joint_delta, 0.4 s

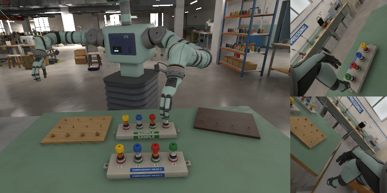R joints 26 91 -25 122 91 -62 42, 429 -330 204, 0 -1 -100, 94 34 0, 50, tips 12 8 105, 20 71 106, 5 70 106. L joints 34 66 -15 89 81 -83 45, 547 444 185, 0 0 -100, -100 -9 0, 50, tips 13 -8 104, 20 -70 105, 5 -70 105. Torso joints 319. Base. Camera 1058 604 457, -84 -40 -37, -41 91 -3

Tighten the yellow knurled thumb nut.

done
